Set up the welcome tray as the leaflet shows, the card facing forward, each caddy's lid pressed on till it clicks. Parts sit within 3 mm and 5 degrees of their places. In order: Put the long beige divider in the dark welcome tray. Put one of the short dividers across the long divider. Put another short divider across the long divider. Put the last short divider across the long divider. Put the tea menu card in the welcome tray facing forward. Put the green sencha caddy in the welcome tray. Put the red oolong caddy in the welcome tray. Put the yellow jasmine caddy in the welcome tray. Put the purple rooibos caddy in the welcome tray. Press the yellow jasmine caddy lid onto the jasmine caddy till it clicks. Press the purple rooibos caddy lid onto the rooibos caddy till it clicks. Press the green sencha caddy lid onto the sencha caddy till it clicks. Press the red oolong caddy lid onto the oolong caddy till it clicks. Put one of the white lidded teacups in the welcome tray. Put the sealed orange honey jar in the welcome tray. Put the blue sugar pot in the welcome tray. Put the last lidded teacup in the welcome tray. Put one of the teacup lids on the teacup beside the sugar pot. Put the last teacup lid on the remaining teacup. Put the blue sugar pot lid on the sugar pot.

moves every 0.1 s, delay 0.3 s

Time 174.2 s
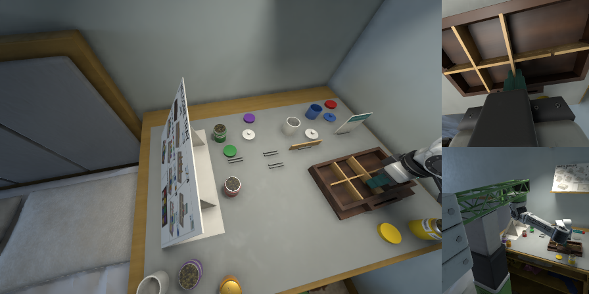C558 R627623294500600498596500528004e644548213 E488558

hold
hold
hold
hold
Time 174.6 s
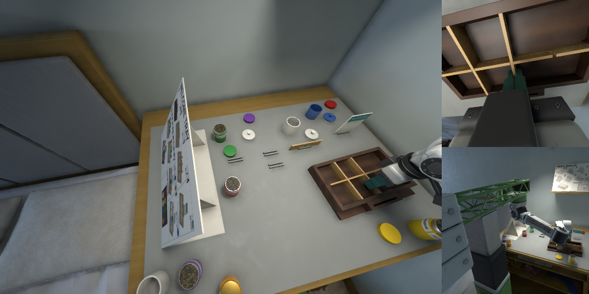C558 R627625294500600498596500528010e644549212 E488558

hold
R500486501
R499472502500498500512
R494467507500492499500
R489472514500486500500
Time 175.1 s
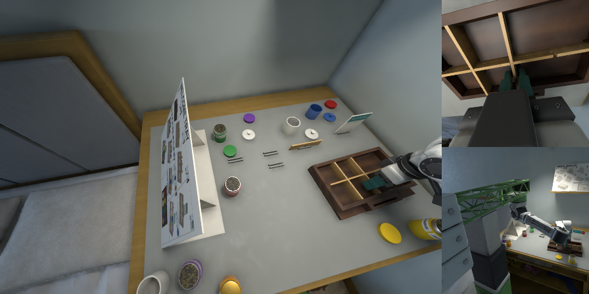C558 R627625294500600498596500528018e644549213 E488558

R487482519500483500500
R487491520500482500500
R486497520500481500500
R486498519500481501500
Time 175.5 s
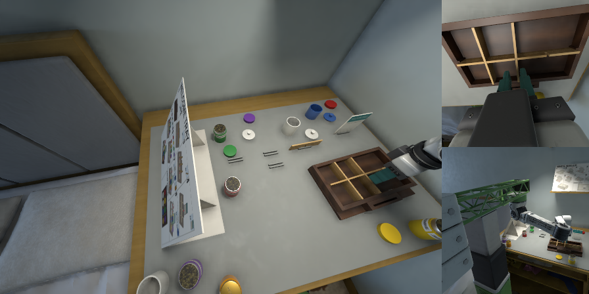C558 R624613297501600498592500539026e645542216 E488558

R486499519500481501500
R486499519501481500500e498495524
R486499520501482500500
R487499519500482500500
